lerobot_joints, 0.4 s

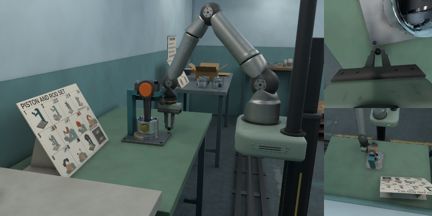R joints 20 37 10 120 -16 24 -81, 467 -88 819, 0 -1 -100, 99 -11 1, 18. Torso joints 522. Camera 128 1315 1269, 25 -94 -24, -96 -26 1
{"j1.pos": 20.0, "j2.pos": 36.6, "j3.pos": 10.1, "j4.pos": 120.1, "j5.pos": -15.8, "j6.pos": 24.2, "j7.pos": -81.2, "grip.pos": 17, "t1.pos": 522.2}

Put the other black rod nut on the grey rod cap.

{"j1.pos": 30.4, "j2.pos": 28.7, "j3.pos": 22.4, "j4.pos": 112.8, "j5.pos": -16.7, "j6.pos": 41.5, "j7.pos": -105.1, "grip.pos": 0, "t1.pos": 522.1}
